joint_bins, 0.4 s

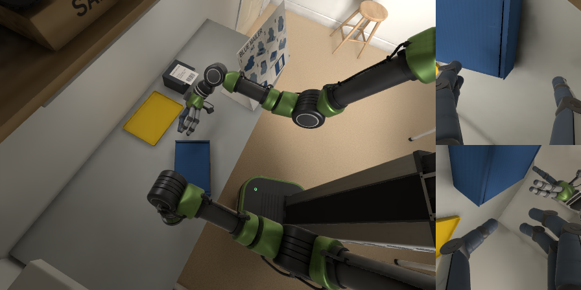R joints 14 13 81 35 -69 -119, 622 -157 934, 22 91 -35, -54 42 73, 37, tips 0 -24 145, 12 37 147, -12 24 147. L joints -13 21 82 -19 -110 -70, 581 95 900, 7 -33 -94, -20 92 -34, 126, tips 0 75 145, 12 -74 147, -12 -74 147. Torso joints 696. Base. Camera 492 170 1617, -2 -39 -92, -98 -17 9

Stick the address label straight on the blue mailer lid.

141 107 157 116 134 178 40 128 138 125 128 121 126 128 120 126 128 128 128 128 128 128 255 128 128 128 128 128 128 128 128 128 128 128 128 128
